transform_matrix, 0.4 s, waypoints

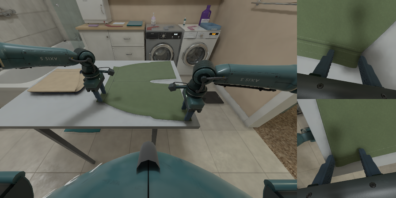R 391 -172 827, 1 0 -100, 100 -5 1, 52. L 509 255 827, 0 0 -100, -100 0 0, 52. Base. Head 0 45. Camera 111 0 1197, 71 0 -71, 0 -100 0
right matrix: 0.049 0.999 0.008 0.391 0.999 -0.049 0.005 -0.172 0.005 0.007 -1.000 0.827; gripper: 0.052
left matrix: -0.002 -1.000 0.003 0.509 -1.000 0.002 -0.002 0.255 0.002 -0.003 -1.000 0.827; gripper: 0.052
base: 0.000 0.000 0.000
head: -0.001 0.784

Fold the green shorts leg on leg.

right matrix: 0.048 0.999 0.007 0.392 0.999 -0.048 0.005 -0.172 0.005 0.007 -1.000 0.817
left matrix: -0.002 -1.000 0.005 0.509 -1.000 0.002 -0.003 0.255 0.003 -0.005 -1.000 0.816
head: 0.000 0.784
